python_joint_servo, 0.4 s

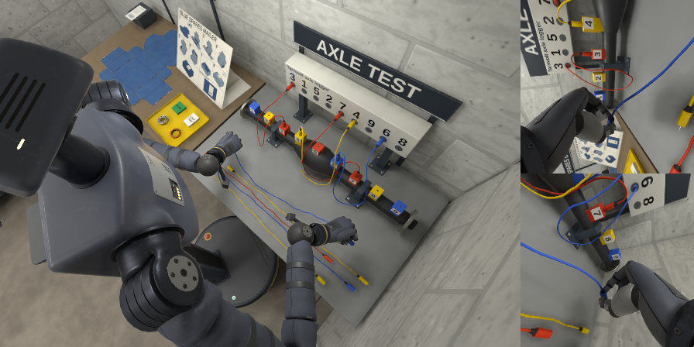R joints 25 49 -68 110 -14 -72 53, 484 -273 122, 23 -49 -84, 96 24 13, 3, tips 15 34 124, 16 59 125, 7 45 62, -10 43 56, -22 42 51. L joints -20 25 -40 123 -53 -92 27, 301 263 131, 0 74 -67, -100 0 0, 3, tips 15 -35 124, 16 -60 125, 7 -46 63, -10 -43 56, -22 -42 50. Torso joints 913. Base. Camera 270 -334 1027, 7 42 -91, 88 -46 -14
right.servo_j([0.445, 0.859, -1.192, 1.926, -0.242, -1.250, 0.926])
right.gripper.move(0.003)
right.move_thumb(0.015, 0.034, 0.124)
right.move_index(0.016, 0.059, 0.125)
right.move_middle(0.007, 0.045, 0.062)
right.move_ring(-0.010, 0.043, 0.056)
right.move_little(-0.022, 0.042, 0.051)
left.servo_j([-0.347, 0.438, -0.705, 2.154, -0.922, -1.601, 0.473])
left.gripper.move(0.003)
left.move_thumb(0.015, -0.035, 0.124)
left.move_index(0.016, -0.060, 0.125)
left.move_middle(0.007, -0.046, 0.063)
left.move_ring(-0.010, -0.043, 0.056)
left.move_little(-0.022, -0.042, 0.050)
torso.move(0.913)
base.move(0.000, 0.000, 0.000)

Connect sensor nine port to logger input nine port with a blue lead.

right.servo_j([0.464, 0.930, -1.049, 1.978, -0.055, -1.168, 1.048])
right.gripper.move(0.000)
right.move_thumb(0.016, 0.041, 0.121)
right.move_index(0.017, 0.051, 0.123)
right.move_ring(-0.010, 0.042, 0.056)
right.move_little(-0.022, 0.041, 0.051)
left.servo_j([-0.185, 0.350, -0.839, 2.233, -0.898, -1.606, 0.187])
left.gripper.move(0.000)
left.move_thumb(0.016, -0.042, 0.122)
left.move_index(0.017, -0.052, 0.123)
left.move_middle(0.007, -0.045, 0.063)
left.move_ring(-0.010, -0.044, 0.055)
torso.move(0.914)
